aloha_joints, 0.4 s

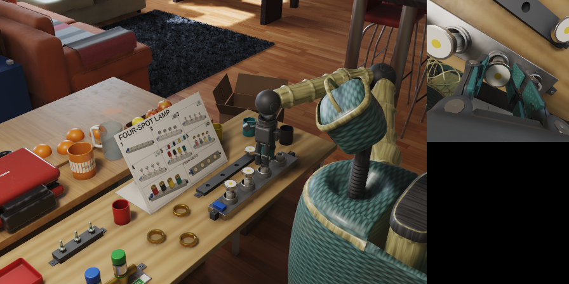R joints 127 63 70 135 -69 -89 55, 498 -240 102, 0 -1 -100, 22 -97 1, 44. Torso joints 492. Base. Camera -328 1010 1120, 55 -64 -54, -76 -65 -1
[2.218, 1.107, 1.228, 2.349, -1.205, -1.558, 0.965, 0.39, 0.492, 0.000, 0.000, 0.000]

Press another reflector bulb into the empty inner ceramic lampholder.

[2.177, 1.115, 1.228, 2.360, -1.243, -1.540, 0.971, 0.30, 0.491, 0.000, 0.000, 0.000]
